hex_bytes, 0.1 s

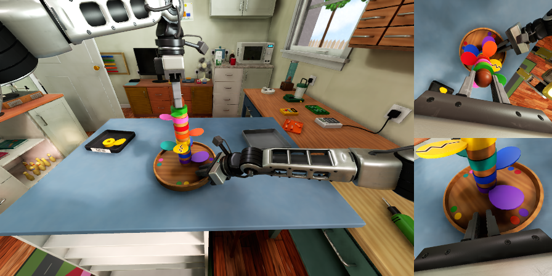R -23 398 343, -69 62 37, 47 0 88, 15. L -88 154 402, 0 100 -1, 23 -1 -97, 35. Base. Head 8 36. Camera 430, 0 59 81, 100 0 0

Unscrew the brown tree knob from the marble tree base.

800800800800800800DBF7FA800805801802564BE9800800800800800
